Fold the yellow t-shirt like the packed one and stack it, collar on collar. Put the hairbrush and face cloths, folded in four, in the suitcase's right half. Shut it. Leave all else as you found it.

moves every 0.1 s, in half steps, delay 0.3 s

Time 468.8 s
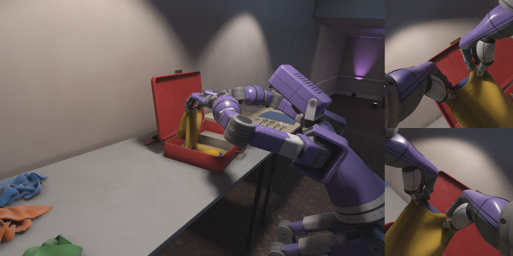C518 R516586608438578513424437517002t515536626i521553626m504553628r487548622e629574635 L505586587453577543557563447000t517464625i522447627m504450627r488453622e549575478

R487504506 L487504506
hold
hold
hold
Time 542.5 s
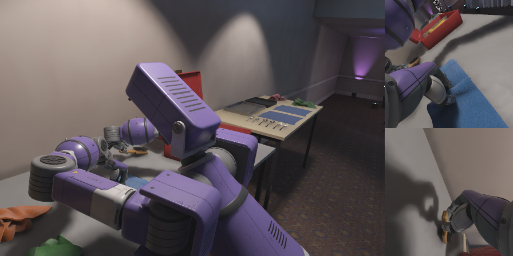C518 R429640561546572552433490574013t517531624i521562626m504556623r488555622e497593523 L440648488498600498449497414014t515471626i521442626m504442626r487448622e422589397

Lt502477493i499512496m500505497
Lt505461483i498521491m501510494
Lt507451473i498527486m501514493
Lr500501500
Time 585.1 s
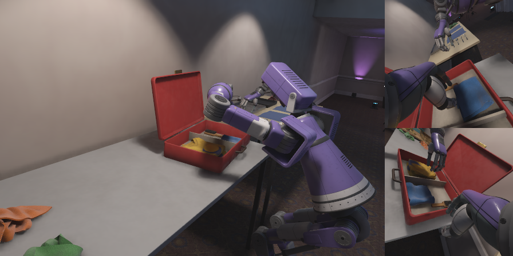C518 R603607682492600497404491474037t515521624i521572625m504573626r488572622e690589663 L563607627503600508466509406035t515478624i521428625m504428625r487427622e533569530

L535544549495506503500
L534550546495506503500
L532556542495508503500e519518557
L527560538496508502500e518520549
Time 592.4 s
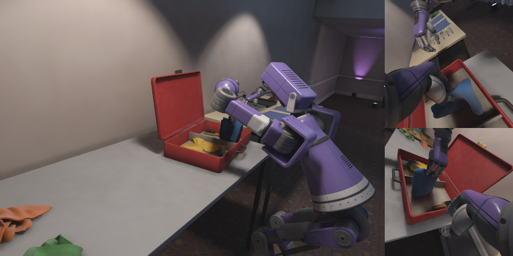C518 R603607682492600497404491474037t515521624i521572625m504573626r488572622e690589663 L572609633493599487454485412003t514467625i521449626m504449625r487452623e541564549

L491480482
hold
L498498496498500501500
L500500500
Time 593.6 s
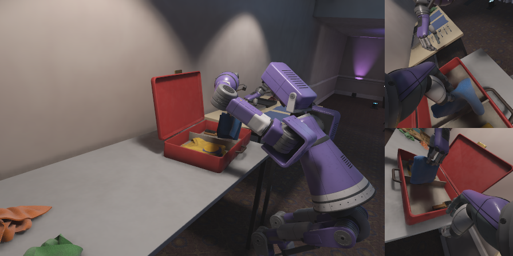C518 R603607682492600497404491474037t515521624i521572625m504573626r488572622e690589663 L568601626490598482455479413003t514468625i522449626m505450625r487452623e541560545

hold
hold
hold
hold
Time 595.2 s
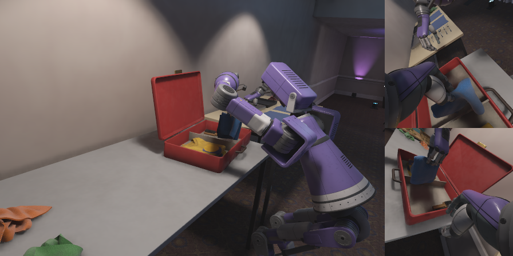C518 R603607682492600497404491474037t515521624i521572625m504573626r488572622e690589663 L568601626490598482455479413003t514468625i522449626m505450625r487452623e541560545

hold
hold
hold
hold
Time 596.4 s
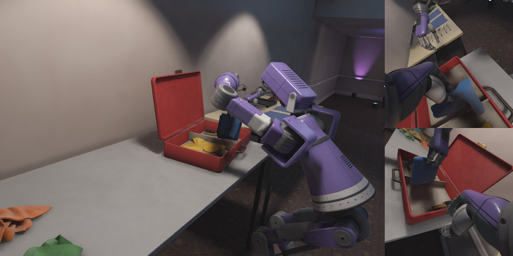C518 R603607682492600497404491474037t515521624i521572625m504573626r488572622e690589663 L568602626489597479455477414003t514468625i522450626m505450625r487452623e541560545

L508548516485500510500
L511548517487500509500
L512544521489500505500
L512544521491500504500
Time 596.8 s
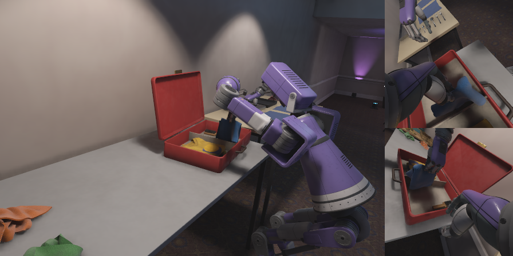C518 R603607682492600497404491474037t515521624i521572625m504573626r488572622e690589663 L569612628484593468457464417003t514468625i522450626m505450625r487452622e544561552

L509546518493500504500
L507546514495500503500e511516523
L506548513496500502500e509516518
L506548513497500504500e511516522
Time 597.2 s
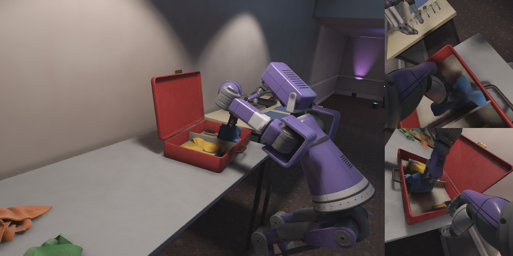C518 R603607682492600497404491474037t515521624i521572625m504573626r488572622e690589663 L571621631480590461458456420003t514468625i522450626m505450625r487452622e548565560

L507548514497500504500
L508542516
L510538515498500501500
L508528512
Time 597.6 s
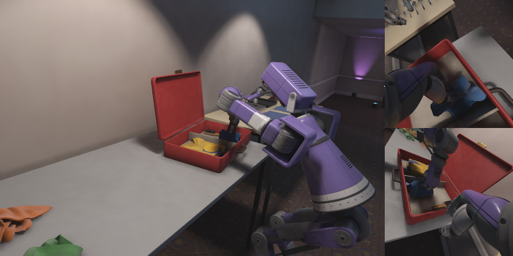C518 R603607682492600497404491474037t515521624i521572625m504573626r488572622e690589663 L572631634478588458459453422003t514468625i522450625m505451625r488452622e550569565

L505520511498500501500
hold
L501504502
hold
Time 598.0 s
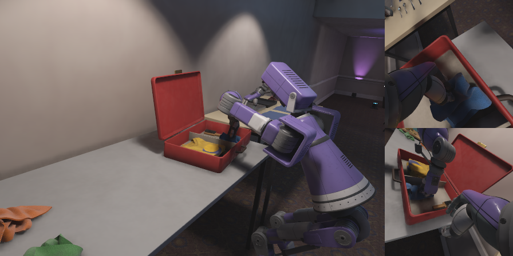C518 R603607682492600497404491474037t515521624i521572625m504573626r488572622e690589663 L574638637478588457460452422003t514468625i522450625m505451625r488452622e552573569

hold
L503500505502500499500
L506498513504500498500
L511496522505500497500
L513498527507500496500
L513500527509500496500
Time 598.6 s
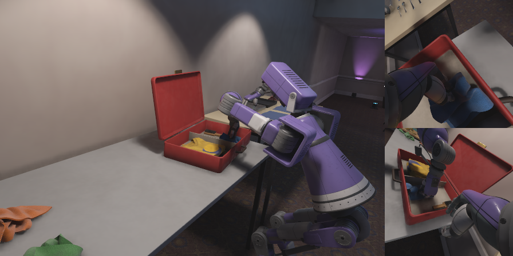C518 R603607682492600497404491474037t515521624i521572625m504573626r488572622e690589663 L574639638478588457460452422003t514468625i522450625m505451625r488452622e553574571

L511504528511500495500
L511506526514502493500e500506504
L511508523516502492500
L510508520516500492500
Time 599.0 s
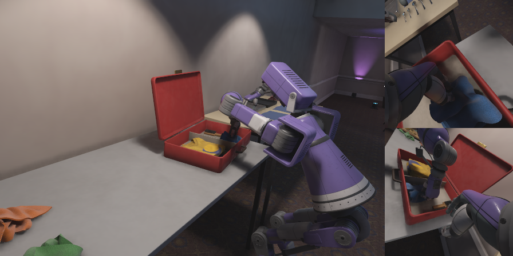C518 R603607682492600497404491474037t515521624i521572625m504573626r488572622e690589663 L577639643480590462459457420003t514468625i522450626m505451625r488452622e555576573

L506510517515500490500
L503508512513500494500
L503506505509500496500
hold
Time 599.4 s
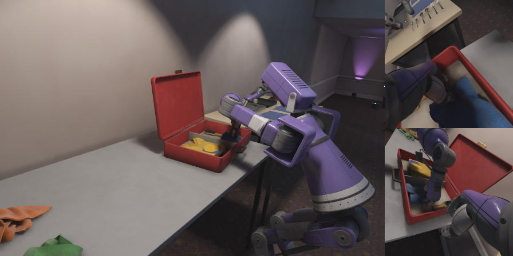C518 R603607682492600497404491474037t515521624i521572625m504573626r488572622e690589663 L579640649485595472456468416003t514468625i522450626m505450626r487452622e554577572

L501502502
hold
hold
L497486495502500499500
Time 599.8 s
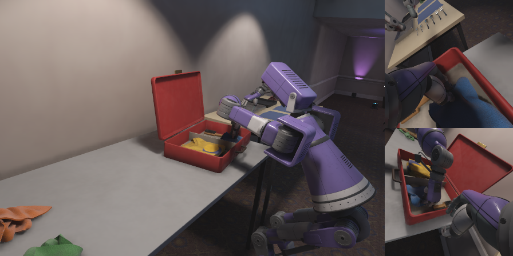C518 R603607682492600497404491474037t515521624i521572625m504573626r488572622e690589663 L580642650489597478455475414003t514468625i522450626m505450626r487452622e552579571

L495470489504500498500
L492454484504500498500
L491444478504500498500e483468470
L488438475505500497500e480466463
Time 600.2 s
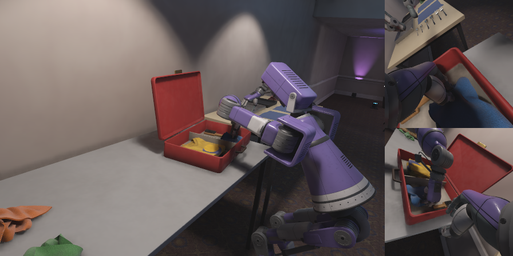C518 R603607682492600497404491474037t515521624i521572625m504573626r488572622e690589663 L580641650489597478455476414003t514468625i522449626m505450626r487452622e552579571

L486442471e481468461
L484444468503500496500e482470464
L484444468503500496500e481476462
L482446464504500498500e480480459
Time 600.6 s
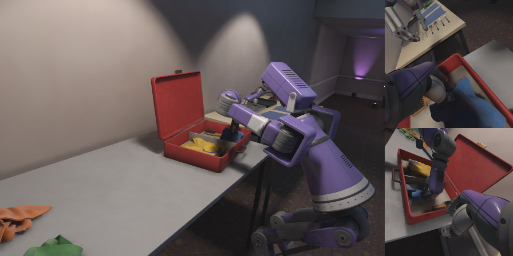C518 R603607682492600497404491474037t515521624i521572625m504573626r488572622e690589663 L578630646490598482455479413003t514468625i522449626m505450626r487452623e548573565

L481448462504500498500e481480456
L481448462505500497500e483478457
L480446463
L481448462503500496500
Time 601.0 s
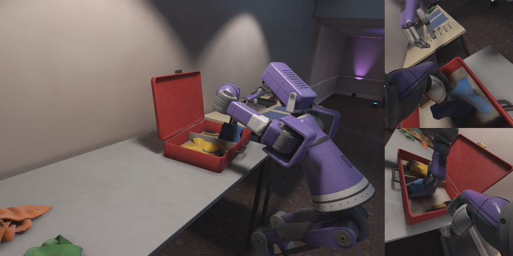C518 R603607682492600497404491474037t515521624i521572625m504573626r488572622e690589663 L575618639492598484454482413003t514468625i522449626m505450626r487452623e544568556

L481448462505500496500
L480452459
L479454457504500498500
L478462455504500498500
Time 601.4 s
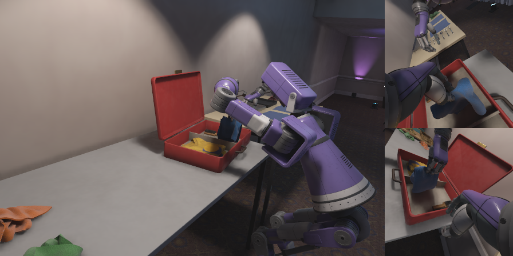C518 R603607682492600497404491474037t515521624i521572625m504573626r488572622e690589663 L571607631493599488454486412003t514467625i522449626m505450626r487452623e540564547

L477470458504500498500
L481478465
L488488475502500499500e489512478
L494494487
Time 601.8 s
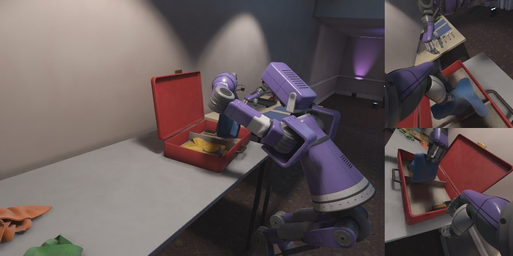C518 R603607682492600497404491474037t515521624i521572625m504573626r488572622e690589663 L566598622495599491454490412003t514467625i522449626m505450626r487452623e537562537

hold
hold
hold
hold
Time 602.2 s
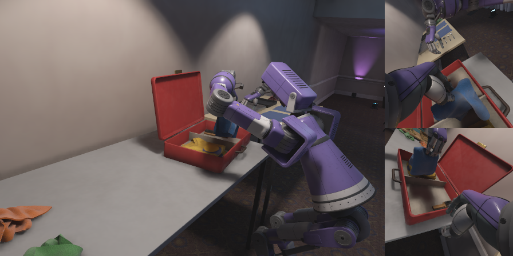C518 R603607682492600497404491474037t515521624i521572625m504573626r488572622e690589663 L563595617496600493454491412003t514467625i522449626m505450626r487452623e535564531

hold
hold
hold
hold
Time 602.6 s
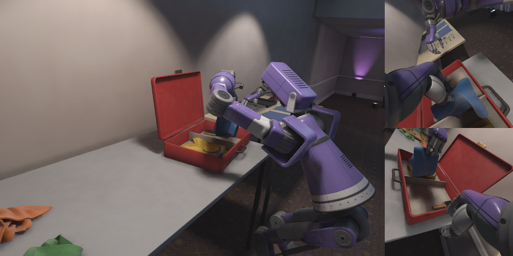C518 R603607682492600497404491474037t515521624i521572625m504573626r488572622e690589663 L563594617496600492454491412003t514467625i522449626m505450626r487452623e535564531

hold
hold
hold
hold
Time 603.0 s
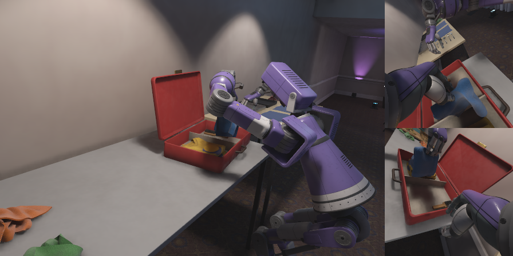C518 R603607682492600497404491474037t515521624i521572625m504573626r488572622e690589663 L563594617496600492454491412003t514467625i522449626m505450626r487452623e535564531

hold
hold
hold
hold
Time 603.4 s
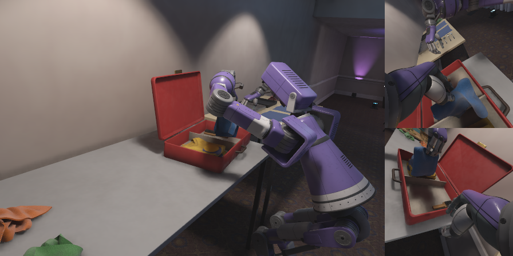C518 R603607682492600497404491474037t515521624i521572625m504573626r488572622e690589663 L563595617496600492454491412003t514467625i522449626m505450626r487452623e535564531

hold
hold
hold
hold
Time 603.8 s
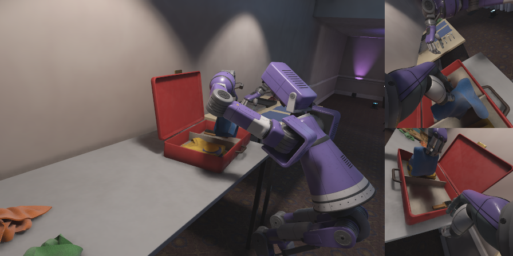C518 R603607682492600497404491474037t515521624i521572625m504573626r488572622e690589663 L563595617496600492454491412003t514467625i522449626m505450626r487452623e535564531

hold
hold
hold
hold
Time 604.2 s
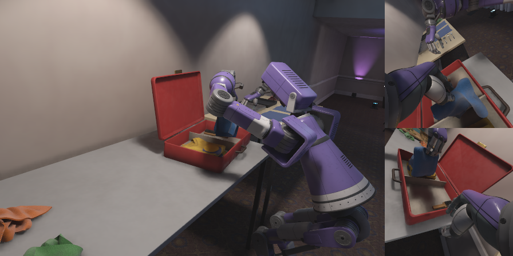C518 R603607682492600497404491474037t515521624i521572625m504573626r488572622e690589663 L563595617496600492454491412003t514467625i522449626m505450626r487452623e535564531

hold
hold
hold
hold
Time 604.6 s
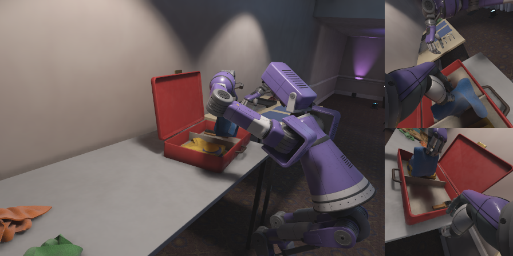C518 R603607682492600497404491474037t515521624i521572625m504573626r488572622e690589663 L563595617496600492454491412003t514467625i522449626m505450626r487452623e535564531

hold
hold
hold
hold
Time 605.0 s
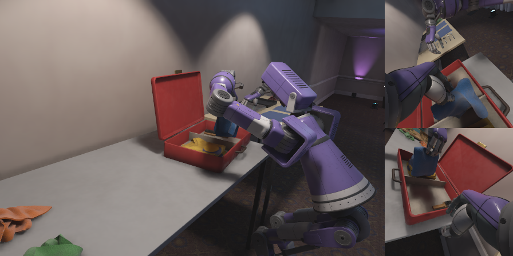C518 R603607682492600497404491474037t515521624i521572625m504573626r488572622e690589663 L563595617496600492454491412003t514467625i522449626m505450626r487452623e535564531

hold
hold
hold
hold
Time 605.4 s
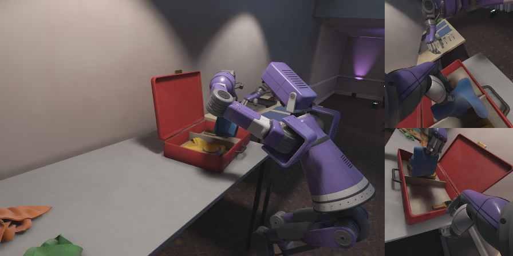C518 R603607682492600497404491474037t515521624i521572625m504573626r488572622e690589663 L563595617496600492454491412003t514467625i522449626m505450626r487452623e535564531

hold
hold
hold
hold
L501508502
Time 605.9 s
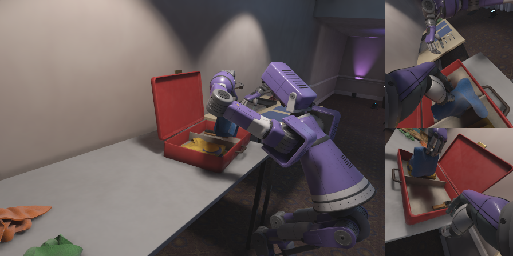C518 R603607682492600497404491474037t515521624i521572625m504573626r488572622e690589663 L563595617496600492454491412003t514467625i522449626m505450626r487452623e535564531

L504518503
L505528502
L506532504
L504536505498500501500
L506538504
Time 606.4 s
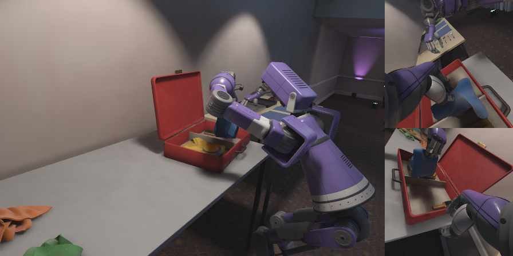C518 R603607682492600497404491474037t515521624i521572625m504573626r488572622e690589663 L564597617496600492454491412003t514467625i522449626m505450626r487452623e535564532

L503538501496500502500
L500536496495500503500
L499536494493500504500e500504504
L497536495493500504500e501502506
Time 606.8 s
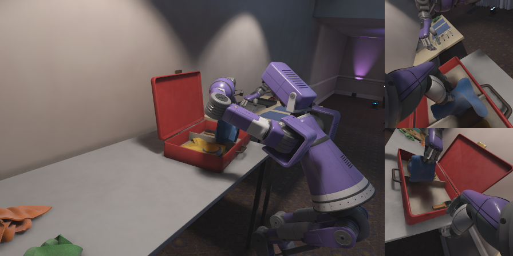C518 R603607682492600497404491474037t515521624i521572625m504573626r488572622e690589663 L565605618495599491454490412003t514467625i522449626m505450626r487452623e534568532

L501536502493500504500e502504513
L507534510491500504500
L511532517491500504500
L511530522491500504500
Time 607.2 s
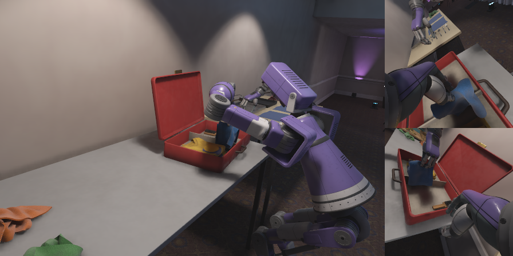C518 R603607682492600497404491474037t515521624i521572625m504573626r488572622e690589663 L565612617493599486454484412003t514467625i522449626m505450626r487452623e533569533

L511530523491500504500
L512526525494500505500
L512522525495500504500
L511520523495500503500
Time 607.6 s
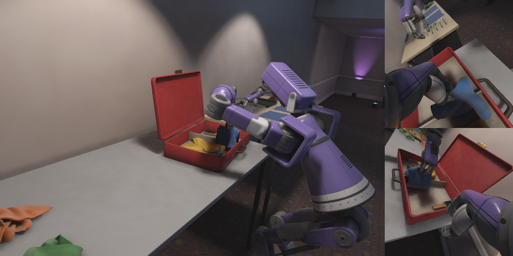C518 R603607682492600497404491474037t515521624i521572625m504573626r488572622e690589663 L567619620490597479455477414003t514468625i522449626m505450626r487452623e535570539

L511516517495500503500
L509510513
hold
hold
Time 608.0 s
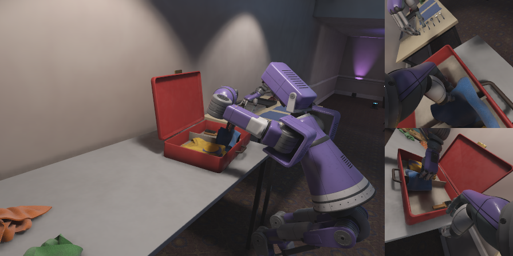C518 R603607682492600497404491474037t515521624i521572625m504573626r488572622e690589663 L569624625487596475456472415003t514468625i522449626m505450626r487452622e538571547

hold
hold
hold
L502504508498500501500
L505512515
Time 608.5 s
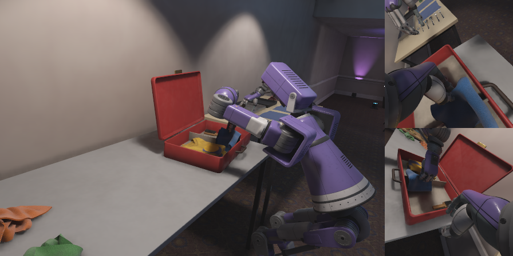C518 R603607682492600497404491474037t515521624i521572625m504573626r488572622e690589663 L570625626487596474456471415003t514468625i522449626m505450626r487452622e539572550

L510518520496500502500e514498524
Re502498499 L511520523
L511522528496500502500
L511524528
L511528526
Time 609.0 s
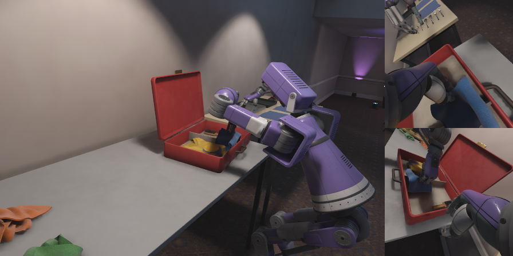C518 R603607682492600497404491474037t515521624i521572625m504573626r488572622e690589663 L571627629486595473456470415003t514468625i522450626m505450626r487452622e540572553

L509526527498500501500
L509526527
L509524527499500503500
L509526527499500503500
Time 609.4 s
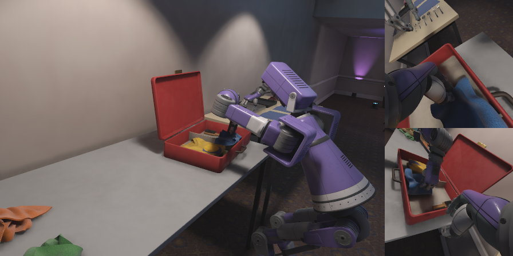C518 R603607682492600497404491474037t515521624i521572625m504573626r488572622e690589663 L573632635485595471456468416003t514468625i522450626m505450626r487452622e544574559

L507522528498500501500
L509520527
L509516527
L506512522
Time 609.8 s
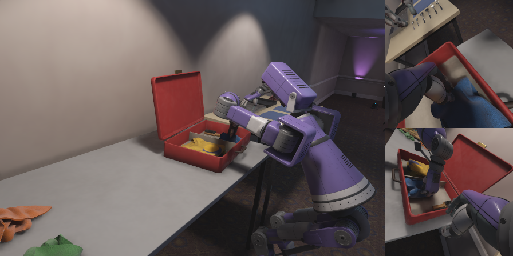C518 R603607682492600497404491474037t515521624i521572625m504573626r488572622e690589663 L575637640484594470457466416003t514468625i522450626m505450626r487452622e547577565

L504508513
L504504507
hold
hold
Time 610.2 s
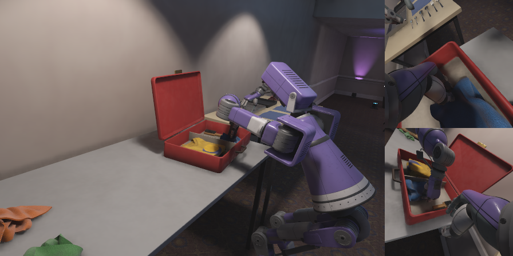C518 R603607682492600497404491474037t515521624i521572625m504573626r488572622e690589663 L577641646485594469457466417003t514468625i522450626m505450626r487452622e551580571

hold
L496482493504500498500
L496464487507500496500
L491444478511500495500e473468462
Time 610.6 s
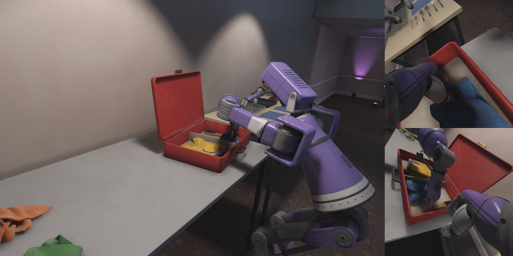C518 R603607682492600497404491474037t515521624i521572625m504573626r488572622e690589663 L577641646484594470457466417003t514468625i522450626m505450626r487452622e552581571

L489436470511500495500
L488428466511500495500
L485430465508500494500
L484430463508500494500
